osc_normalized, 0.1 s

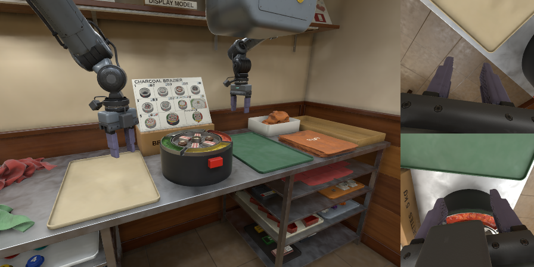R 256 -211 249, 0 0 -100, -100 -9 0, 70. L 150 400 218, 0 0 -100, 31 -95 0, 44. Base. Camera -453 550 448, 77 -56 -30, -59 -81 -1

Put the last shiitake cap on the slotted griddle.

[-0.001, -0.033, 0.002, 0.000, 0.000, 0.000, -0.49, 0.000, 0.000, 0.000, 0.000, 0.000, 0.000, 0.07, 0.000, 0.000, 0.000]
